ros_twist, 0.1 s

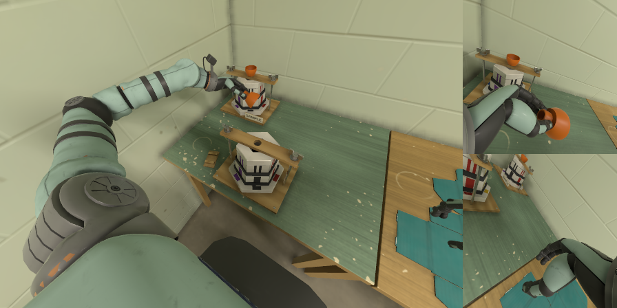R 420 -258 192, 0 0 -100, 94 34 0, 45, tips 13 11 104, 17 68 105, 4 68 105. L 574 312 254, 12 -89 -45, -93 -26 27, 15, tips 12 -25 104, 17 -52 105, 4 -52 105. Base. Head 34 46. Camera 131 46 568, 47 39 -79, 55 -83 -8

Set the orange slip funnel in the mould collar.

right_twist: {linear: {x: 0.000, y: 0.000, z: 0.000}, angular: {x: 0.00, y: 0.00, z: 0.00}}
right_gripper: {position: 0.045}
right_thumb: {thumb_x: 0.000, thumb_y: 0.000, thumb_z: 0.000}
right_index: {index_x: 0.000, index_y: 0.000, index_z: 0.000}
right_middle: {middle_x: 0.000, middle_y: 0.000, middle_z: 0.000}
left_twist: {linear: {x: -0.038, y: -0.221, z: 0.164}, angular: {x: -1.09, y: 0.10, z: -0.18}}
left_gripper: {position: 0.001}
left_thumb: {thumb_x: 0.000, thumb_y: 0.000, thumb_z: 0.000}
left_index: {index_x: 0.000, index_y: 0.000, index_z: 0.000}
left_middle: {middle_x: 0.000, middle_y: 0.000, middle_z: 0.000}
cmd_vel: {linear: {x: 0.000, y: 0.000}, angular: {z: 0.00}}
head: {pan: 0.00, tilt: 0.00}
